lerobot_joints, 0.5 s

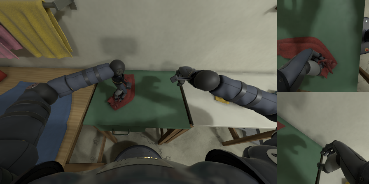R joints 48 66 -54 137 28 -80 70, 490 -255 932, 26 -3 -97, 96 -10 26, 32, tips 15 23 125, 21 70 126, 4 70 125, -12 70 122, -28 72 110. L joints 69 26 -80 97 73 -102 11, 438 119 832, -39 60 -70, -37 59 72, 0, tips 14 -55 117, 25 -62 126, 2 -60 126, -12 -52 122, -28 -54 109. Torso joints 640. Base. Head -3 54. Camera 124 -5 1342, 59 -3 -81, -6 -100 0
{"right_j1.pos": 47.9, "right_j2.pos": 66.5, "right_j3.pos": -54.0, "right_j4.pos": 136.8, "right_j5.pos": 27.9, "right_j6.pos": -80.3, "right_j7.pos": 70.3, "right_grip.pos": 33, "right_thumb_x.pos": 15.3, "right_thumb_y.pos": 23.2, "right_thumb_z.pos": 124.7, "right_index_x.pos": 20.8, "right_index_y.pos": 70.3, "right_index_z.pos": 125.6, "right_middle_x.pos": 3.8, "right_middle_y.pos": 70.4, "right_middle_z.pos": 125.3, "right_ring_x.pos": -12.4, "right_ring_y.pos": 70.4, "right_ring_z.pos": 121.8, "right_little_x.pos": -27.7, "right_little_y.pos": 72.5, "right_little_z.pos": 109.6, "left_j1.pos": 68.8, "left_j2.pos": 26.1, "left_j3.pos": -79.5, "left_j4.pos": 96.8, "left_j5.pos": 73.3, "left_j6.pos": -101.6, "left_j7.pos": 11.1, "left_grip.pos": 0, "left_thumb_x.pos": 13.9, "left_thumb_y.pos": -55.3, "left_thumb_z.pos": 117.3, "left_index_x.pos": 24.8, "left_index_y.pos": -61.5, "left_index_z.pos": 126.5, "left_middle_x.pos": 2.2, "left_middle_y.pos": -60.1, "left_middle_z.pos": 126.4, "left_ring_x.pos": -12.4, "left_ring_y.pos": -52.5, "left_ring_z.pos": 121.9, "left_little_x.pos": -28.0, "left_little_y.pos": -54.3, "left_little_z.pos": 108.9, "t1.pos": 640.1, "forward.pos": 0.0, "left.pos": 0.0, "turn_left.pos": 0.0, "pan.pos": -3.4, "tilt.pos": 53.9}

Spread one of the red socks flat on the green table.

{"right_j1.pos": 47.8, "right_j2.pos": 66.5, "right_j3.pos": -53.9, "right_j4.pos": 136.8, "right_j5.pos": 28.0, "right_j6.pos": -80.3, "right_j7.pos": 70.4, "right_grip.pos": 33, "right_thumb_x.pos": 15.2, "right_thumb_y.pos": 23.4, "right_thumb_z.pos": 124.7, "right_index_x.pos": 20.8, "right_index_y.pos": 70.2, "right_index_z.pos": 125.6, "right_middle_x.pos": 3.8, "right_middle_y.pos": 70.3, "right_middle_z.pos": 125.3, "right_ring_x.pos": -12.4, "right_ring_y.pos": 71.0, "right_ring_z.pos": 121.7, "right_little_x.pos": -27.6, "right_little_y.pos": 72.3, "right_little_z.pos": 109.5, "left_j1.pos": 69.4, "left_j2.pos": 25.4, "left_j3.pos": -79.1, "left_j4.pos": 96.2, "left_j5.pos": 73.8, "left_j6.pos": -102.3, "left_j7.pos": 11.2, "left_grip.pos": 25, "left_thumb_x.pos": 15.6, "left_thumb_y.pos": -25.7, "left_thumb_z.pos": 125.2, "left_index_x.pos": 19.8, "left_index_y.pos": -64.0, "left_index_z.pos": 124.6, "left_middle_x.pos": 5.0, "left_middle_y.pos": -65.2, "left_middle_z.pos": 124.6, "left_ring_x.pos": -12.5, "left_ring_y.pos": -64.1, "left_ring_z.pos": 121.8, "left_little_x.pos": -28.2, "left_little_y.pos": -65.8, "left_little_z.pos": 108.9, "t1.pos": 640.0, "forward.pos": 0.0, "left.pos": 0.0, "turn_left.pos": 0.0, "pan.pos": -3.3, "tilt.pos": 53.8}
